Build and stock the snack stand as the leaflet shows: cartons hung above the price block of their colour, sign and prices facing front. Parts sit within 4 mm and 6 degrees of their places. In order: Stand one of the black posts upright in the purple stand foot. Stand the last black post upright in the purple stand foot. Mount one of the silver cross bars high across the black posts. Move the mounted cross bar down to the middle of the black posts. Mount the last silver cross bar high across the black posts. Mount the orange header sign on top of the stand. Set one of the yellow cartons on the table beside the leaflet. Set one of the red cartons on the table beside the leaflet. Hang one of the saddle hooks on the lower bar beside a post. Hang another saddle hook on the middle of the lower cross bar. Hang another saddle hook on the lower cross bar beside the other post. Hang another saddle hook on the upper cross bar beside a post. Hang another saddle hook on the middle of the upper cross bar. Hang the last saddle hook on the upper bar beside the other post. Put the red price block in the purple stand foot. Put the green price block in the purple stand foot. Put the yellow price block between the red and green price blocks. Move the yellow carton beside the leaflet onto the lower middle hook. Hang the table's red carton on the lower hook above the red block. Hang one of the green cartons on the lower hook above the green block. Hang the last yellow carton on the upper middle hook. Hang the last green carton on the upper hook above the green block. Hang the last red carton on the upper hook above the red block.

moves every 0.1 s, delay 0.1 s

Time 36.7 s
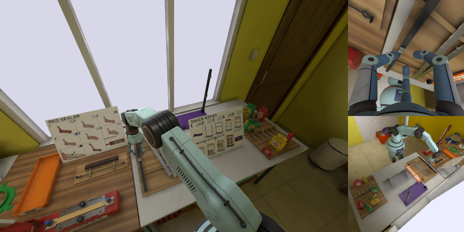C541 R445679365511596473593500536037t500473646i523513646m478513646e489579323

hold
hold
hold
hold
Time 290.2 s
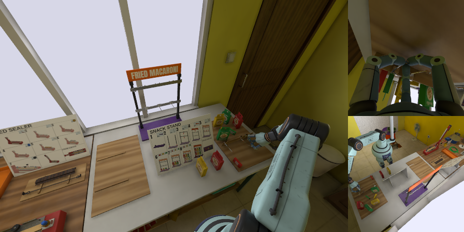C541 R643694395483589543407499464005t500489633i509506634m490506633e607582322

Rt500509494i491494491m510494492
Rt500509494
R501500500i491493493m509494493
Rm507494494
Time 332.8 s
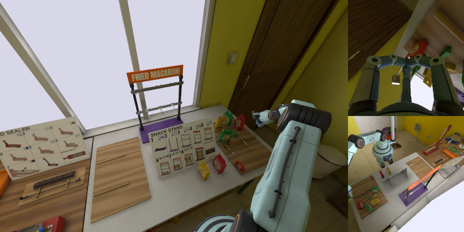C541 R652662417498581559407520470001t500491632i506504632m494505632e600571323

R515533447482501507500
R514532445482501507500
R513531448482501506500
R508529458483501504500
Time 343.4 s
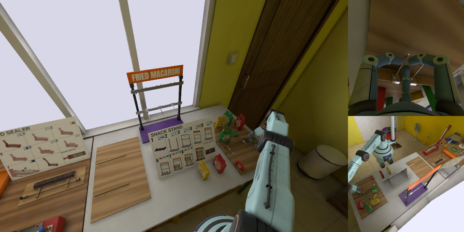C541 R646692390487599490404485475014t500485633i513507633m487508633e602611329

R505486496
R511484492500501497500
R518486487499503492500
R527488489498505484500
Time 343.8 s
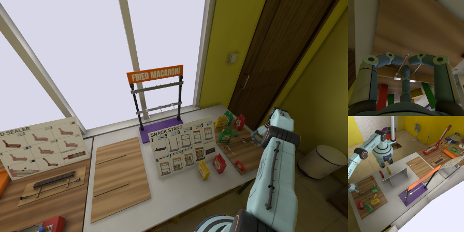C541 R650686387490599490404488477014t500485633i513507633m487508633e603603328

R537488497499507474500
R544486507502507468500
R546482514506505467500
R546479520511503468500
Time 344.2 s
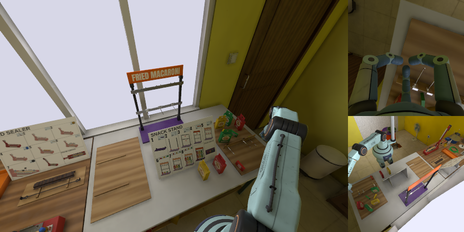C541 R668680387527596490404525486014t500485633i513507633m487508633e601590329

R543477525515499470500
R535476530518495474500
R525477534520492478500
R514481535520489485500
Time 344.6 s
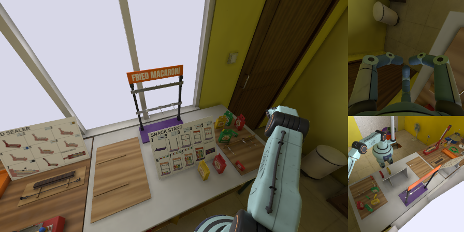C541 R686670398562578511422563495014t500485633i513507633m487508633e599585329

R504486534519487491500
R497491529516486496500
R491496524513487500500
R486500521511487504500
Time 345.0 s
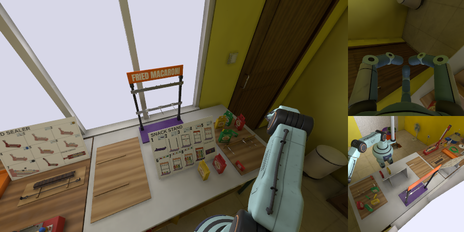C541 R687664412565564541430572498014t500485633i513507633m487508633e599581328

R483502517509487506500
R480504513507487507500
R478507508505488509500
R476510504503489511500
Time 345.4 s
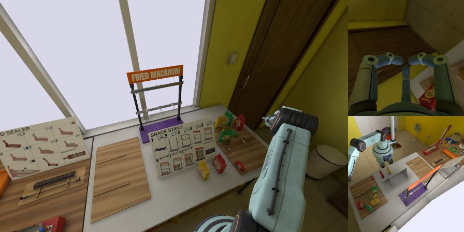C541 R678666419550563559425566493014t500485633i513507633m487508633e600579326

R473512500501489514500
R470514495498489516500
R466517487494489518500
R464518478490490520500
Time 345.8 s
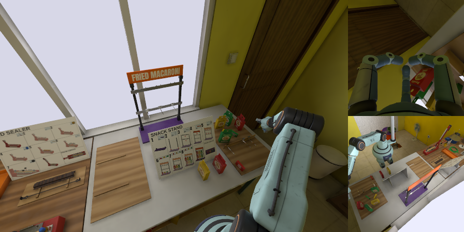C541 R665671418526571565415549481014t500485633i513507633m487508633e601577325

R465519468486492521500
R468518460481494520500
R475514455477497517500
R484514456477499512500
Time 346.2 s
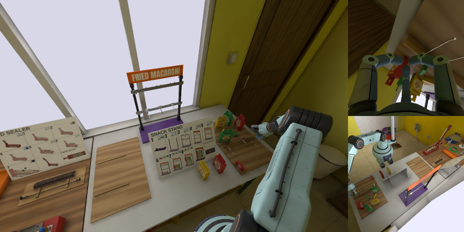C541 R650679403497588548408516465014t500485633i513507633m487508633e602574322

R493519467482500507500
R498521480488501503500
R500518491
R499511498
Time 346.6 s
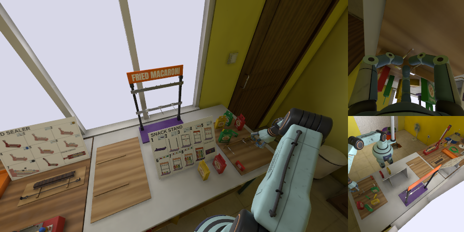C541 R646687390489596527407500464014t500485633i513507633m487508633e604576322

R499505500
R500501501
hold
hold
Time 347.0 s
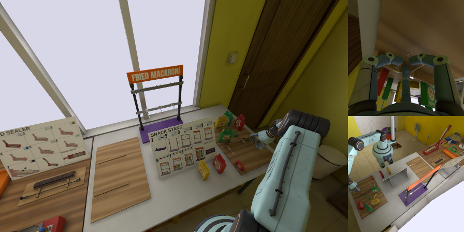C541 R646689390489596527407500464014t500485633i513507633m487508633e604578323

hold
R499505499
R498509499499500500500
R499511500
R500509500
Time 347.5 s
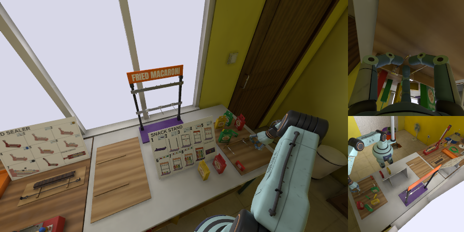C541 R646692390489596526407499464014t500485633i513507633m487508633e604579323

R500506500
R500504500
hold
hold
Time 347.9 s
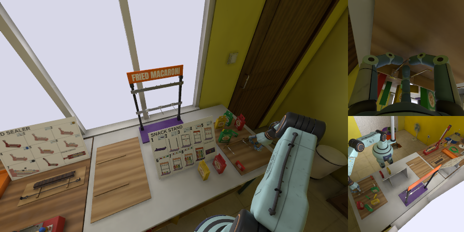C541 R646694390489596526407500464014t500485633i513507633m487508633e605581324

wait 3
Rt500506500i496497500m504497500
R500501499
Rt500505500i495497500m504497500
R500501500t500500499i500500499m505497500
Ri501500499m505497500
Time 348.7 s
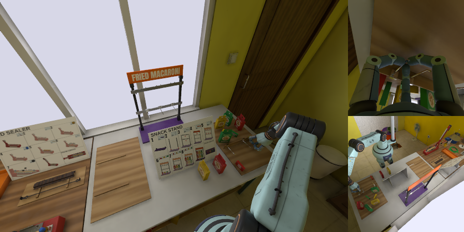C541 R646694390489596526407500464006t500489634i510506633m491505633e605581323

Rt500503498i497498498m502499498
R500500500503500501500t500506497i493496496m503498496
R500500499506500502500t500508496i490494494m506496494
R501500499506500503500i492494494m506495494
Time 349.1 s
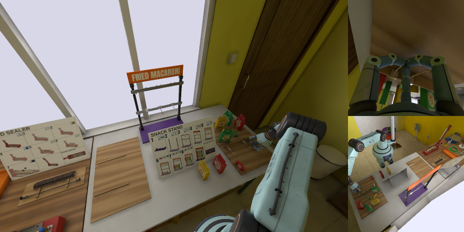C541 R646694390489595529407500464002t500490632i507506632m493505632e605581323

R501499500504500502500t500507496
R500498500502500501500i495494496
R500497500m506494494
hold
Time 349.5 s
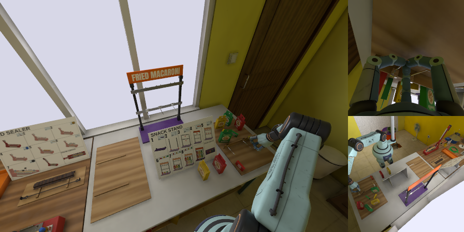C541 R646694390486593533407499464001t500491632i506505631m494505632e606580322

hold
hold
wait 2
R500499500
R500497500
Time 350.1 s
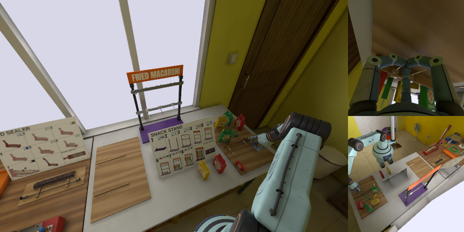C541 R646694390486593533407499464001t500491632i506505631m494505632e606580322

R500493500
R500489500i496493496m506493494
R500483500
R499477502
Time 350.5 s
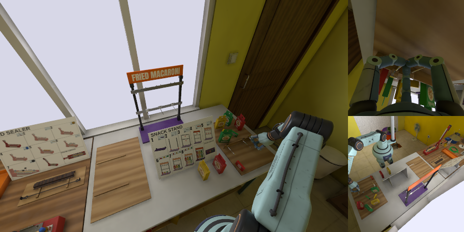C541 R646691390486593534407499464001t500491632i506505631m494505632e606578321

R499465512503499498500
R499457524507499495500
R496456537511499494500
R491458547515499493500
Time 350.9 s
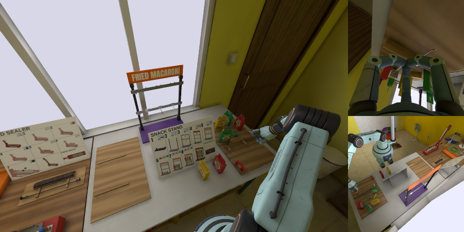C541 R646677395489592538407504463001t500491632i506505632m494504632e602569320

R487459553517500492500
R486458554518501492500m505492493
R484458552518502492500t500506496i496495497m504493494
R483459549517502492500t500504498i500497500m501495497
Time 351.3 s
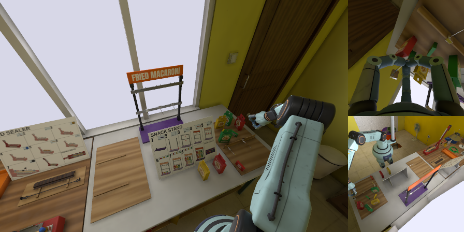C541 R641658417499581558409523466001t500491632i506505632m494504632e595563323

R480456548516504492500
R478453547516505492500
R477454540515506492500
R478458533512507493500
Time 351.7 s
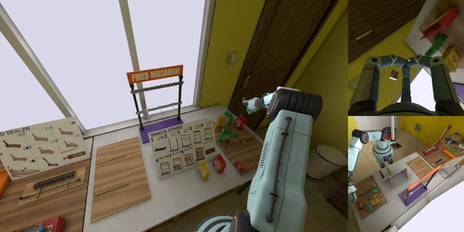C541 R633639439511565575411541478001t500490633i507505632m493504632e585559326

R477460528510508494500
R476463523508509496500
R475467517506509497500
R474470513505508497500
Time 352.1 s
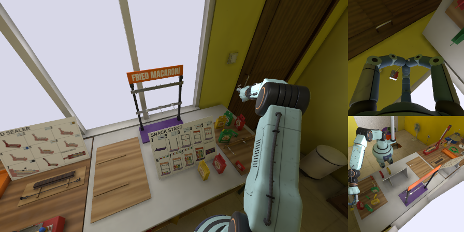C541 R624622451525552582414550495001t500490633i507505632m493504632e575554327

R473476508502508499500
R472480504499508500500
R468483500497508502500
R461486496495507504500
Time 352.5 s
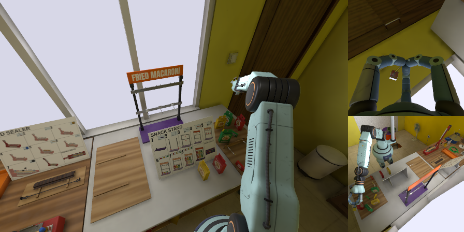C541 R613611455537548580415553507001t500490633i507505632m493504632e565549327

R454490491493506505500
R447492486490505506500
R439494481488503508500
R434497478486500510500
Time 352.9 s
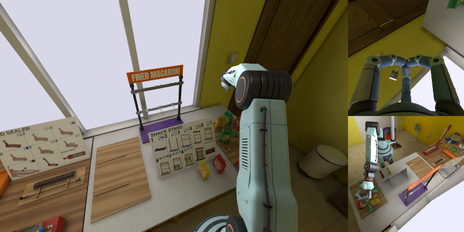C541 R593606451540558571413548510001t500490633i507505632m493504632e555544324

R435499477486497511500
R437499476486496511500
R437498475486494511500
R436498474487492511500
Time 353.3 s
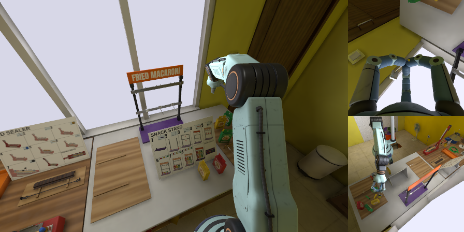C541 R565605440529576559406535500001t500490633i507505632m493504632e545538319

R436496474488491511500
R438495475488490512500
R439493478489489512500
R438492480490488512500
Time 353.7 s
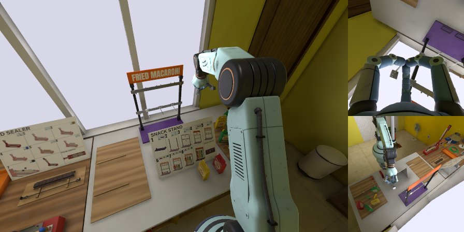C541 R537604429509588546403518483001t500490633i507505632m493504632e539534315

R441491490494488511500
R448493503497489510500
R462499518502493508500
R477505528505497505500
